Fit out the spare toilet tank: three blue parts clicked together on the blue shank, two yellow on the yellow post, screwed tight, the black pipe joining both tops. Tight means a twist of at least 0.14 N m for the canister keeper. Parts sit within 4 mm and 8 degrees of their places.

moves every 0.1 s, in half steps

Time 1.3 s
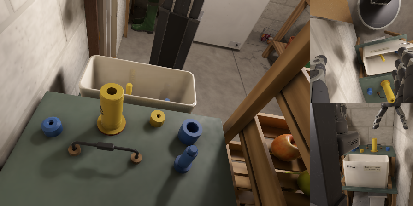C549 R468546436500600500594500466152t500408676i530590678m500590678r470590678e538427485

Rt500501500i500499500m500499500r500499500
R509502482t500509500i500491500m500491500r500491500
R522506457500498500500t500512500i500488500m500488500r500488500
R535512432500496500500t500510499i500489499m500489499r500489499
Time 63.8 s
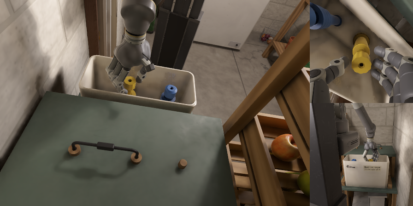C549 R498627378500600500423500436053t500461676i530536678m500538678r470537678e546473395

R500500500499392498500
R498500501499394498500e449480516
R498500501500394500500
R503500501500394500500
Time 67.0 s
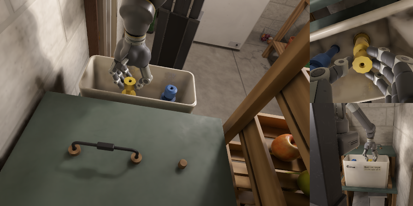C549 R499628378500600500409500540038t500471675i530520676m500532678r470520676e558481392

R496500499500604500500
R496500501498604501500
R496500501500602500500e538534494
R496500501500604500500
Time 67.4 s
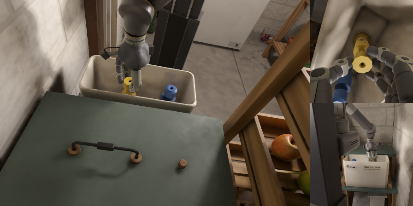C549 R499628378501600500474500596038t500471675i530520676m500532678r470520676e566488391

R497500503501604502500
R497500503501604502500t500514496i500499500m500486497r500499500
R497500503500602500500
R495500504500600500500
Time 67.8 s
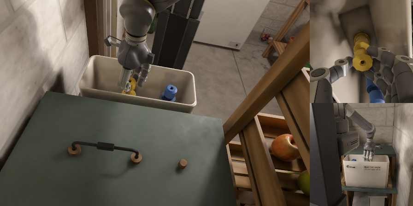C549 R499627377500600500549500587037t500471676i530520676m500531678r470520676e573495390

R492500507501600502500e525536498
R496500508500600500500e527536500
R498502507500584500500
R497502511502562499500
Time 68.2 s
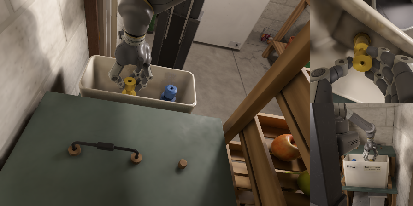C549 R498627377500600500590500544037t500471676i530519676m500531678r470519676e578501390

R500502506500536500500
R503502503
hold
R502502506
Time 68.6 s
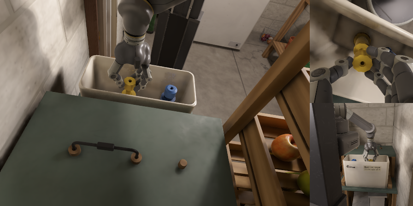C549 R498627377500600499596500530038t500471676i530519676m500532679r470519676e579503390

R500500500500500500500
hold
R501500502i500499500m500484496
hold
R500500500500500500500
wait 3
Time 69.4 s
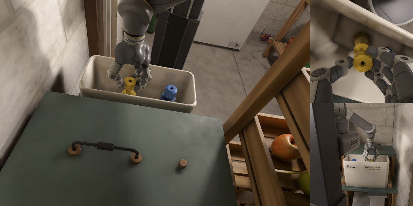C549 R498627377500600500595500530037t500472676i530519676m500532679r470519676e578503390

hold
R501500502t500507498m500491498
R502500506500502500500t500501500i500499500m500499500
R504500505t500499500i500502500m500501500r500501500
R504500505502502499500t500498500i500503500m500503500r500503500
Rt500497500i500505500m500504500r500505500
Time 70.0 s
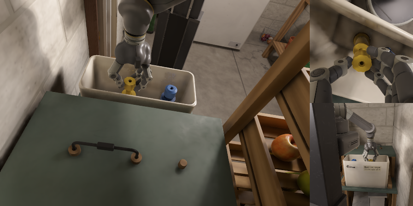C549 R498627378500600500596500530042t500468676i530520676m500534679r470520676e579502390

R499502504500502500500t500494500i500512501m500507500r500511501
Rt500492499i500514501r500513501
R500500500t500492499i500511501m500501499r500511501
Rt500497500i500507501m500498499r500507501
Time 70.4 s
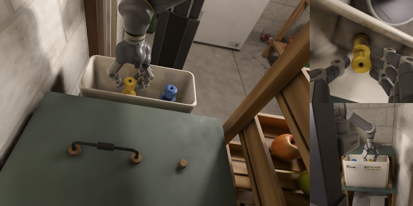C549 R498628378500600500596500529055t500461676i530533677m500539679r470533677e579503390

hold
hold
Rt500501500
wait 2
R500500500500458500500
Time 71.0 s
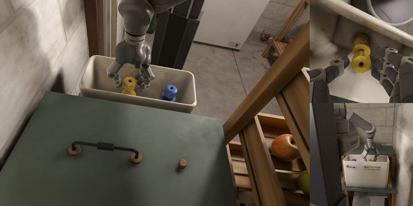C549 R498627378500600500596500529054t500460676i530536678m500537678r470536678e579502390

R500500500500416500500
R498498501500402500500
R498500501500402500500
R500500500500402500500e479474500
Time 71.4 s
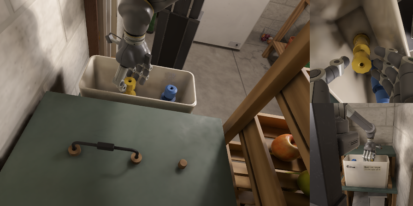C549 R498628378500600500546500589054t500460676i530536678m500537678r470536678e574496390

R502500499500402500500
R501500502500402500500e453450504
R500498500500400500500
R497498499500398500500
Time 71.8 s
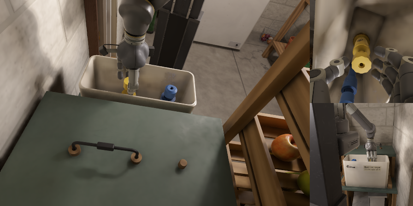C549 R498627378500600500471500596054t500460676i530536678m500537678r470536678e565487391

R500500500500398500500
R502498499500398500500
R501498502500396500500
R498500501500406500500t500506500i500494500m500494500r500495500
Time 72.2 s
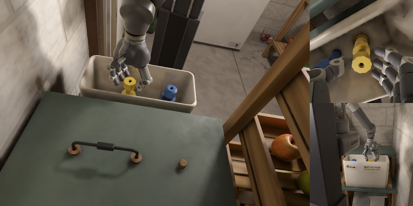C549 R498627378500600500416500554054t500460676i530536678m500537678r470536678e556479393

R500500500500444500500t500512500i500488500m500488500r500489500
R500500500500480500500t500512500i500488500m500488500r500489500
Rt500504500i500499500m500498500r500498500
R500500500499514498500t500503499i500502500m500499499
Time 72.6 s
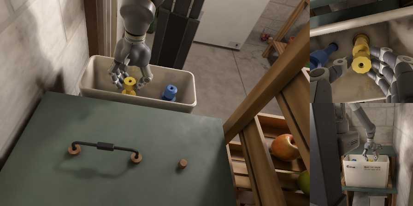C549 R498627378500600500405500532041t500468677i530527678m500532679r470527678e553477394

R500500500499556498500t500508497i500500499m500495498r500501499
R500500500500594500500t500513495i500495498m500492497r500496498
R500500500502604499500r500496499
R498502501500604500500t500513496i500494499m500489498r500494499
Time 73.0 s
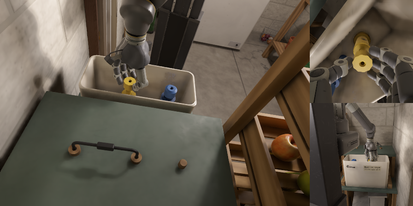C549 R499627378500600500446500584038t500471675i530524676m500532678r470525676e559482392

R493500498501604502500m500488498r500496500e544536492
R496500501500604500500m500487498
R497500503500604500500
R493502504500604500500t500512497i500499500m500486497r500499500
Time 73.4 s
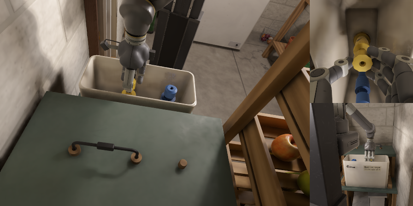C549 R499627378501600500522500597037t500471675i530520676m500532679r470522676e567489391

R495502504500602500500
R495502506503600501500r500499500e530538497
R496502508503568501500i500499500
R498502507500526500500
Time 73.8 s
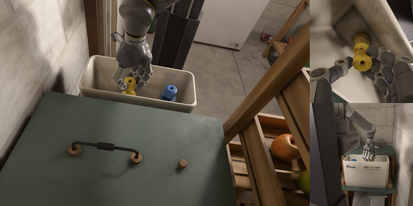C549 R499627377500600500573500569037t500471675i530520676m500531679r470521676e573495390

hold
hold
R498500501500500500500
hold
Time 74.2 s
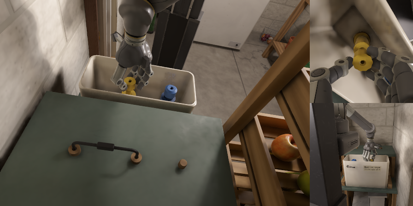C549 R499627377500600500573500568037t500472675i530520676m500531679r470521676e573495390

R499500503
hold
R500500500
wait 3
Rt500509497m500489497
R497500505t500504499i500499500m500496499
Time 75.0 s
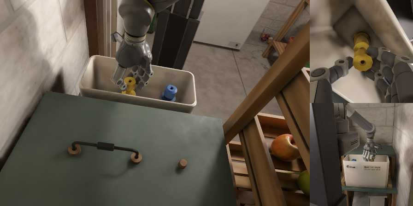C549 R499627377501600500573500568037t500472675i530520676m500532679r470521676e573495390

R497500509t500499500i500501500m500501500r500501500
R497500509501502502500t500498500i500502500m500502500r500502500
Rt500497500i500504500m500503500r500504500
Rt500497500i500505500m500504500r500505500
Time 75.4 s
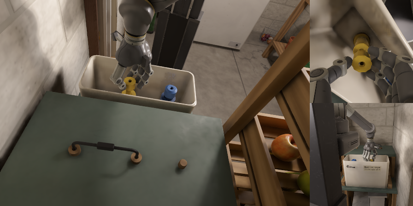C549 R498627378500600500573500568044t500467676i530523676m500534679r470524676e573495391

Rt500492500i500513501m500506500r500512501
Rt500491500i500512501m500502499r500511501
Rt500494500i500509501r500509501
R500500500t500498500i500505501r500505501
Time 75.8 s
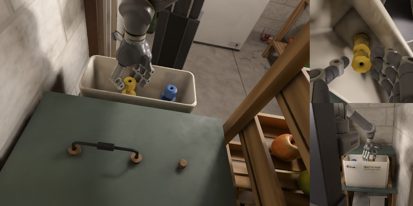C549 R498627378500600500573500568054t500460676i530536678m500537678r470536677e573495391

Rt500501500
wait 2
R500500500500458500500
R500500500500416500500e463466501
R500500500500400500500e445446505
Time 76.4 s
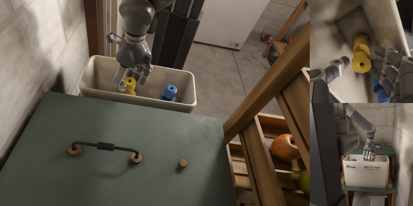C549 R498628378500600500549500587053t500461676i530537678m500537678r470537678e570491391

R498498501500398500500
R500498500500398500500
R502500499500398500500
R500500500500396500500
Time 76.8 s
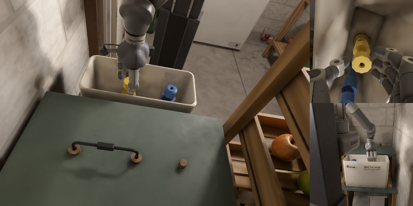C549 R498628378500600500472500596053t500461676i530537678m500537678r470537678e560482392

R500498500500394500500i500499500r500499500
R500498500500394500500t500509500i500491500m500491500r500491500
R501500502502396499500t500511500i500488500m500489500r500488500
R500500500502424499500t500511500i500488500m500489500r500488500
